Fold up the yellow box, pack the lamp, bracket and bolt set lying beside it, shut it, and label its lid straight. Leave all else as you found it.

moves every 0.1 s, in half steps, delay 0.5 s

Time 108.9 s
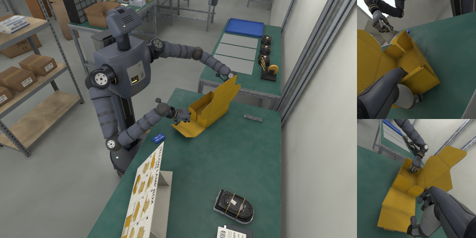C546 R509720454514599507584484553026t518518608i517574608m507544574r490540566l479539560e421715411 L575745522503600500568498573010t515466624i520443623m504439624r487439621l473440609e538683589

R447570462488484517500t499490508i500505506
R465560478491488514500t502491504i500507502
R489528491t500493503 Lt500494498
Rt500497501 Li500497501
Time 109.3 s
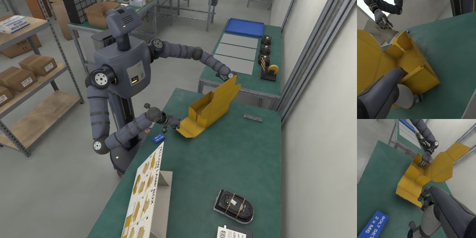C546 R492721439503600500578498563040t515510614i515585617m507544574r490540566l479539560e409709402 L575745522503600500568498573010t515466624i520443623m504439624r487438621l473440609e538683589

Rt500499500 Lt500495498r500499500
Rt499499500 Li500497502m500498501
Lt500494498m500499501
Lt501491498i500498501
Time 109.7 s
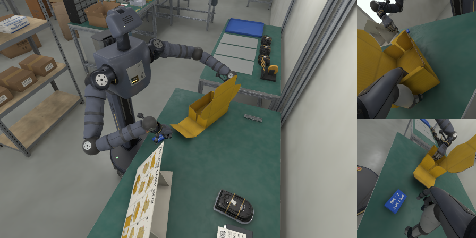C546 R481733432493599492571510570054t516500624i515594625m507544574r490540566l479539560e398707400 L575745522503600500568498573010t515466625i520443623m504439624r487438621l473440609e538683589

Rt500495499i501507498m499501506r500500502
Rt500484496i503519493m498512524r499501514l501499507 Li500498501
Rt500474489i505527487m497548540r496527543l499508531
Rt502472484i505526485m498572531r495568545l494543545
Rt500480486i503517488m499570511r497587523l488580523 L503526506
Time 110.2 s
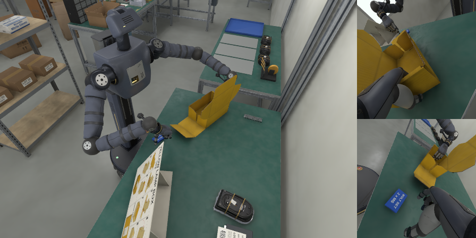C546 R481733432493599492571510570057t515498624i515596625m507544574r490540566l479539560e397707400 L575745522503600500568498573010t515466624i520443623m504439624r487437621l473440609e538683589

Rt499491491i502509493m501543495r500562501l489576497
Rt499497496m501521493r503527492l496544482
Rr502511494l502513488
R504510501t500501501i500499501m500504499r501504498l503504495 Lt500493498
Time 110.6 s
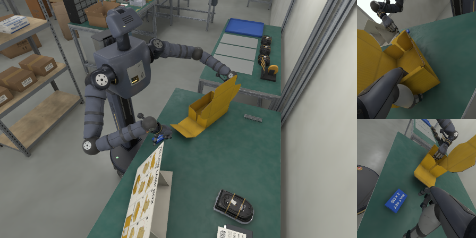C546 R481733432493599492571510570085t515483621i518612619m505555599r489541583l479538569e398707400 L575745522503600500568498573010t515466625i520443623m504439624r487437621l473440609e538683589

R507534502t500503502i500498502m500499501 Lt500494498i500497501
R511558506t500503503i500496504m500496504r500497503l501500500 Lt500496499r500499500
R517562512501500499500t500502502i500499501m500499501 Li500496502m500498501
R522552517503500497500t500505504i500497502m500499501r500497503l500500501 Lt500496499
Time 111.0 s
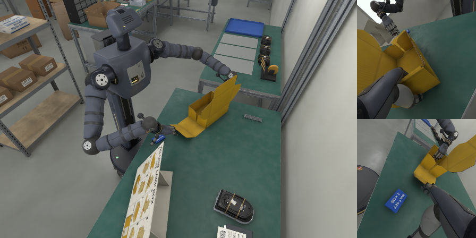C546 R481733432493599492571510570096t515464607i521630607m504625610r487623609l468619591e398707400 L575745522503600500568498573010t515466625i520443623m504439624r487437621l473440609e538683589

R533532529504500496500t500503503m500499501
R543518539507500493500t500502501i500496502m500498501r500498502l500499501 Lr500499500
R550510543509500492500t500499500i500496503m500496503 Lt500497499
R547510543507500493500t501500500i500500501m500499500
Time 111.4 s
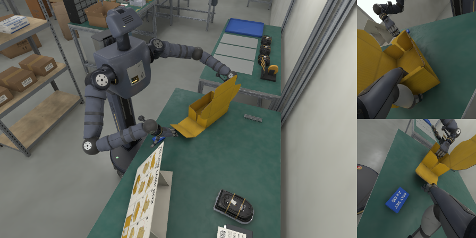C546 R482740433493599492571510570096t515466608i521628609m504628610r488627607l471621589e397710402 L575745522503600500568498573010t515466625i520443623m504439624r487437621l473440609e538683589

R540506536504500496500t500505503i500498501m500499500
R533502529t500508505i500497502m500498501r499499501l501499501 Lr500499500
R531494526501500499500t500511507i500494503m500497502 Lt500496499
R528490523504500496500t500505503i500497501m500498501r500497502l501497503
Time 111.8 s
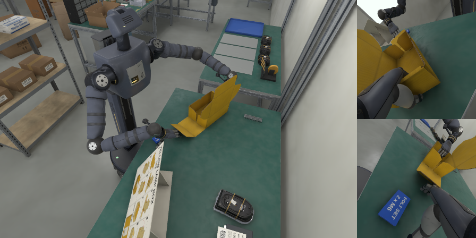C546 R488747439497600496571505570096t515470612i521625611m504626612r488624610l471620589e400715406 L575745522503600501568498573010t515466625i520443624m504439624r487436621l473440609e538683589

R522488517507500493500t500507503i500496502m500498501 Lt500495499
R518486516509500492500t500503501i500499501r500496503l500497503
R518484516510500490500t500506502i500497502m499502500r500497502l500497502
R518484516512500489500t500502501r500496503l500497503 Lr500499500
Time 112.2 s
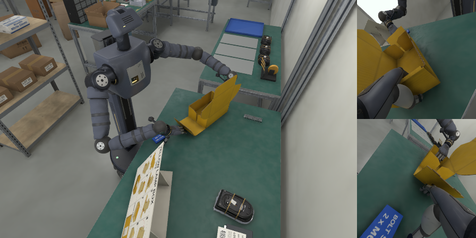C546 R496748447500600500571500570096t515473614i521622613m504624613r488623611l471619590e407718410 L575745522503600500568498573010t515466625i520444624m504439624r487435621l473440609e538683589

R517488514512498489500t500506502i500496503m500502501r500497502l500497502 Lt500496499
R515490513513498487500t500502501i500498502r500497502l500498502 Lt500497499
R517490512513500487500t500505502i500496503m500501501r500497501l500497502 Li501495502
R518490513514500489500t500502501m500501501r500497502l500497502 Lr500499500
